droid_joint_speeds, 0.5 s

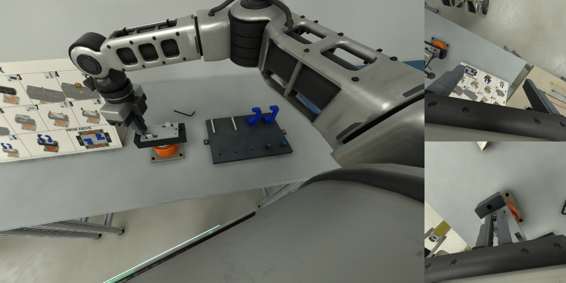R joints 94 1 -99 74 97 -83 -166, 453 61 129, 0 1 -100, 85 -52 0, 9. L joints 2 141 16 79 141 -111 5, 325 393 495, 0 0 -100, 0 100 0, 110. Torso joints 457. Base. Head -23 54. Camera 107 -28 460, 54 -23 -81, -39 -92 0

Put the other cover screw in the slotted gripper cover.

[0.04, -0.01, -0.05, 0.00, 0.05, 0.04, 0.43, 1.00, -0.01, 0.01, 0.01, -0.04, 0.01, -0.02, -0.01, 0.00, -0.008, 0.000, 0.000, 0.000, 0.00, 0.00]
